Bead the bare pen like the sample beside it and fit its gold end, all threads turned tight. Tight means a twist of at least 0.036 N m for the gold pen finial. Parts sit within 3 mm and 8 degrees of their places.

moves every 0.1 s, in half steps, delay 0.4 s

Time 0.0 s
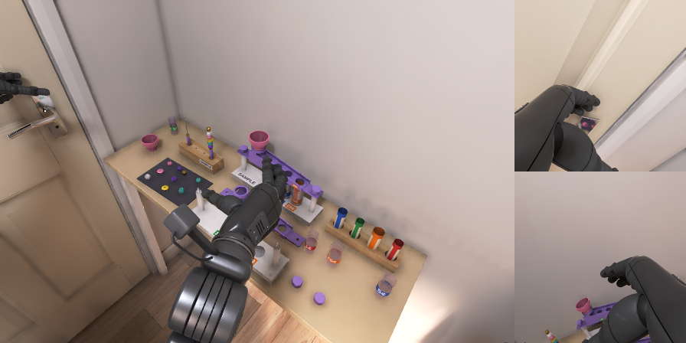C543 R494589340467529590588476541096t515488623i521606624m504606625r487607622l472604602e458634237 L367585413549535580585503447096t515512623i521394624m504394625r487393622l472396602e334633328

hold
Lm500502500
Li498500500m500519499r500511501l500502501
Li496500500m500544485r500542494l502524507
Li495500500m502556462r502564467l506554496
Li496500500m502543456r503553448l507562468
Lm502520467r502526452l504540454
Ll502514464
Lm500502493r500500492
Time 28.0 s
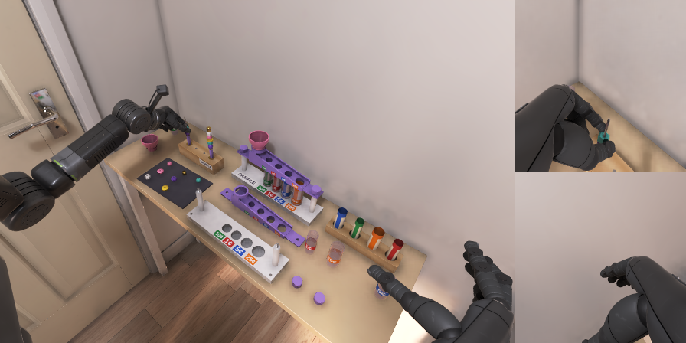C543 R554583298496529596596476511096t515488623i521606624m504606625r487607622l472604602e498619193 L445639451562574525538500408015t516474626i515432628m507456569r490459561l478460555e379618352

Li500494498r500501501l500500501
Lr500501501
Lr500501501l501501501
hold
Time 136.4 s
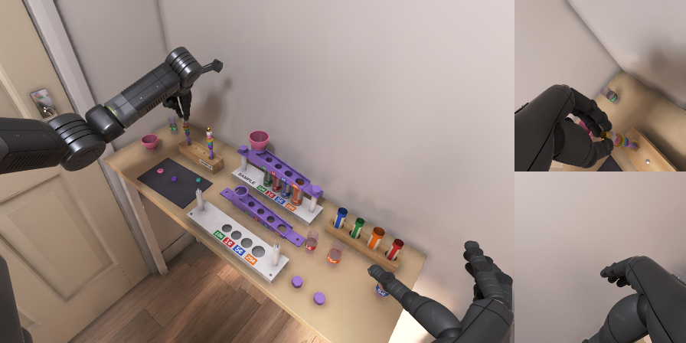C543 R554583298496529596596476511096t515488623i521606624m504606625r487607622l472604602e498619193 L445627450500600500553500415006t515464625i524443626m506443626r490460566l478461560e404598375

L496496499500608500500t501485494r500500497l501499497
L497496500500610497500t500486495i498511496r500500497l501500497
L499494499500608497500t498487495m500505498r500500497
L500494500500604497500r500500497l500500498
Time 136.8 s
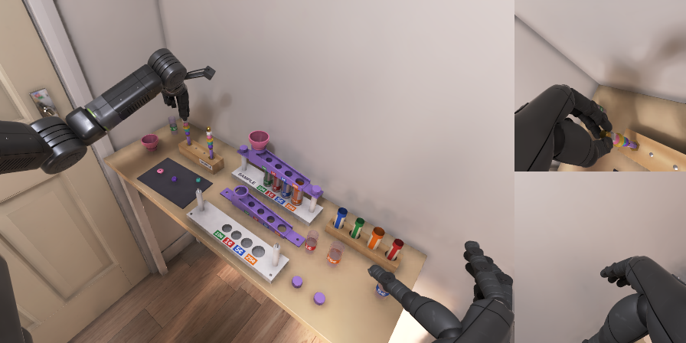C543 R554583298496529596596476511096t515488623i521606624m504606625r487607622l472604602e498619193 L445627450499600499503499400003t517462624i524443626m506445624r490460564l479461558e389599374

L500496500500602497500r500500497l500500498e491460524
L500496500500600497500
L500496500500598500500t498486495i498510497m500504498r500499497l500499498
L503496500500594500500
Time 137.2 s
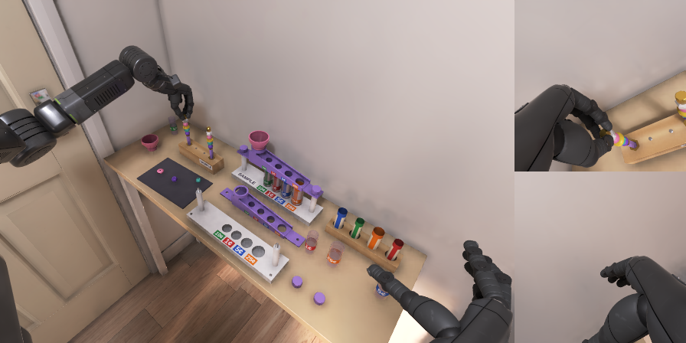C543 R553583298496529596596476511096t515488623i521606624m504606625r487607622l472604602e498619193 L445627450499600499433499426002t518461623i524442626m506445624r490460561l479461555e378593376

L504496498500586500500
L503494497501556499500i497512495m500501499r499499499l500499499
hold
L500496494m500499500r500499499l500499499
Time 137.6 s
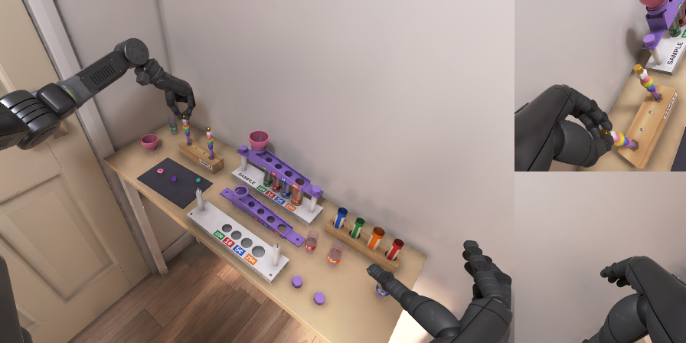C543 R553583298497529596596476511096t515488623i521606624m504606625r487607622l472604602e498619193 L444627451499600499400499492000t519460623i525442626m506449623r490459558l479460553e386585383

hold
hold
Lt496487495i497512496m500498501r500499499
L500494497t498493498i498506498m500499501
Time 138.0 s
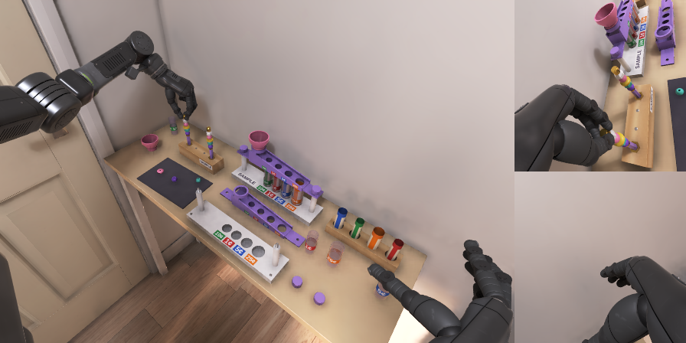C543 R554583298496529596596476511096t515488623i521606624m504606625r487607622l472604602e498619193 L445627451500600500400500509000t520460623i525442626m506450622r490459557l478459552e393581385

L500492497t500501500i500501500m500501500r500501500
L500490497i500499500m500499500r500501501
L501488496t500502500i500499500m500498500
L501484496t499501500i500498500m500496500
L500482494t499502499i500497499m500496500
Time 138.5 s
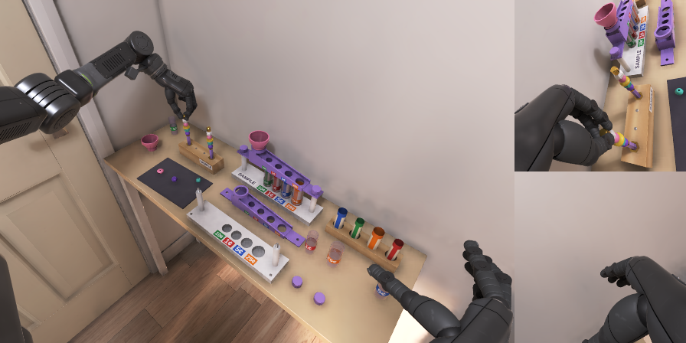C543 R554583298496529596596476511096t515488623i521606624m504606625r487607622l472604602e498619193 L445627451500600500400500509000t520461624i525441626m505449623r490458556l478458551e393581385

L498474493499496499500t497509500i500492499m501487501r500501502l500501503
L497462492497488497500t496515500i499488499m501480502r500501506
L497454486494476494500t496519501i499484500m501478502
L497454480494468492500t497515501i499487500m500484502l501502503
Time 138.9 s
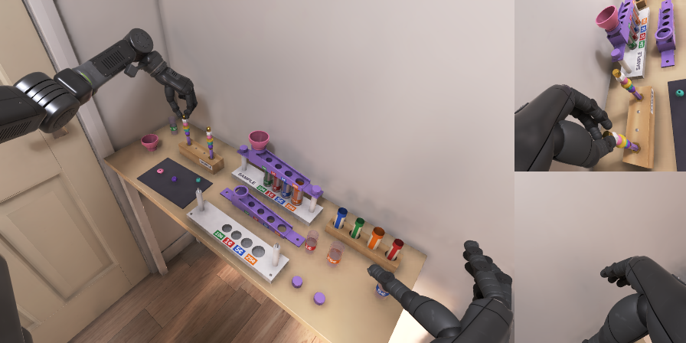C543 R554583298496529596596476511096t515488623i521606624m504606625r487607622l472604602e498619193 L445624450500600500400500509005t520463624i525439626m505446622r490459557l478458551e392580386

L495460473493464490500m500492501r500500502l501502503
L495464468491462489500t499504500i500497500r500500502l501501503
L496470460490460490500
L498476456491462492500r500500502l500500502
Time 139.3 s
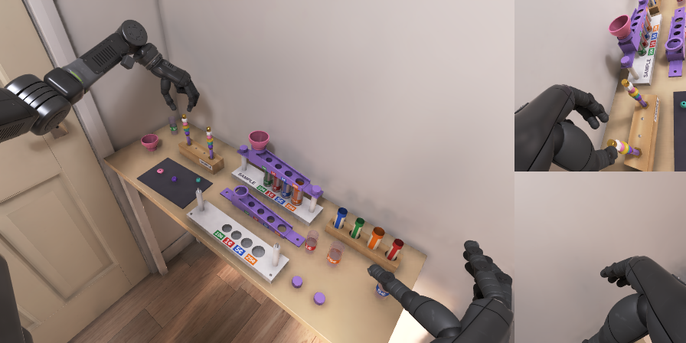C543 R554583298496529596596476511096t515488623i521606624m504606625r487607622l472604602e498619193 L445616448504600497400503494043t516481624i524423625m506424625r490460562l478460555e385582384

L496480455491462492500
L495482456491462489500l500500502
L498486462491464489500
L498492473493472493500
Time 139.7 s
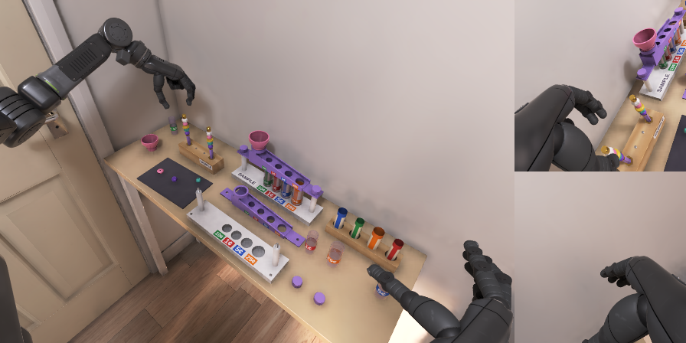C543 R553583298496529596596476511096t515488623i521606624m504606625r487607622l472604602e498619193 L444610439513599493407509464049t515485624i524420625m506421625r491460565l479461558e372587379

L500496486496482496500
L500498494497490497500
L501498499
hold
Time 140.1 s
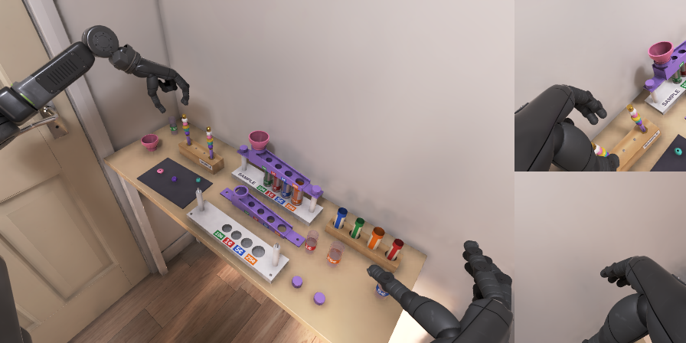C543 R553583298496529596596476511096t515488623i521606624m504606625r487607622l472604602e498619193 L443608433520598492418512445049t515485624i524420625m506421625r491460565l479461560e362589373

hold
hold
hold
L501500499
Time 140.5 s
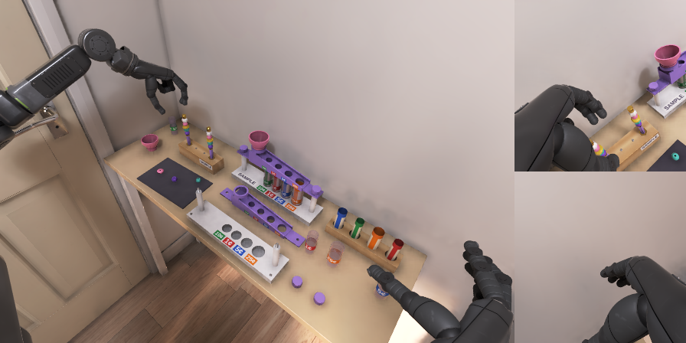C543 R553583298496529596596476511096t515488623i521606624m504606625r487607622l472604602e498619193 L443608432522597492420513441049t515485624i524420625m506421625r491460565l479461560e361590372

hold
hold
hold
hold
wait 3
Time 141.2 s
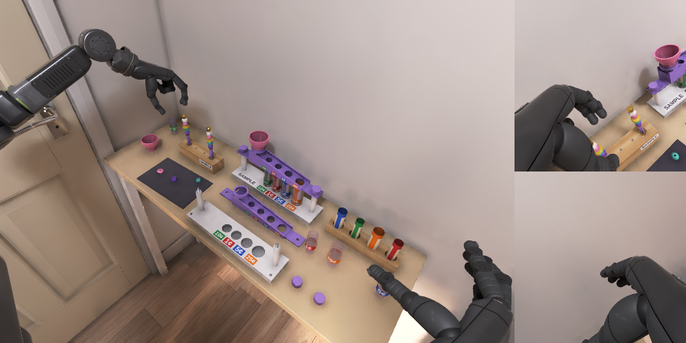C543 R553583298496529596596476511096t515488623i521606624m504606625r487607622l472604602e498619193 L443608432522597492420513441049t515485624i524420625m506421625r491460565l479461560e361590372

hold
hold
hold
hold
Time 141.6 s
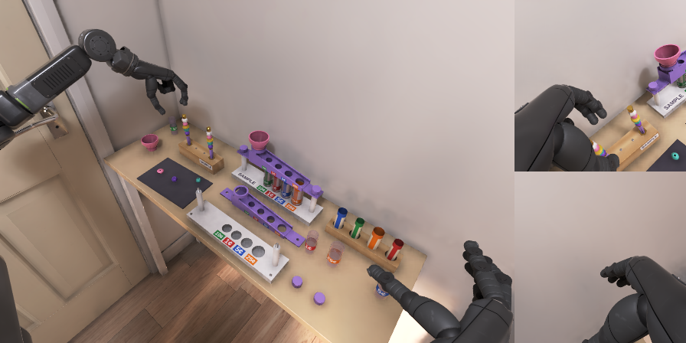C543 R553583298496529596596476511096t515488623i521606624m504606625r487607622l472604602e498619193 L443608432522597492420513441049t515485624i524420625m506421625r491460565l479461560e361590372

hold
hold
hold
hold
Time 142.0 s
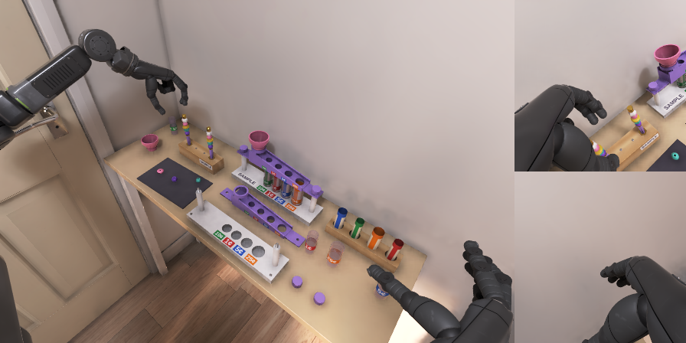C543 R553583298496529596596476511096t515488623i521606624m504606625r487607622l472604602e498619193 L443608432522597492420513441049t515485624i524420625m506421625r491460565l479461560e361590372

done
